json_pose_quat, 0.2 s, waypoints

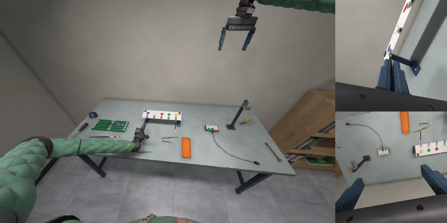R 800 -297 742, 0 0 -100, 0 100 0, 110. L 799 241 120, 99 -15 1, -1 -16 -99, 5. Camera 148 3 880, 74 3 -67, 4 -100 0
{"right": {"position": [0.800, -0.297, 0.742], "rotation": [0.001, 0.000, -1.000, 0.000], "gripper": 0.110}, "left": {"position": [0.799, 0.241, 0.120], "rotation": [0.422, -0.499, 0.494, -0.574], "gripper": 0.005}}

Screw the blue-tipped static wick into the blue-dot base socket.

{"right": {"position": [0.801, -0.296, 0.741], "rotation": [0.001, -0.001, -1.000, 0.001]}, "left": {"position": [0.801, 0.242, 0.119], "rotation": [0.513, -0.405, 0.591, -0.473], "gripper": 0.016}}
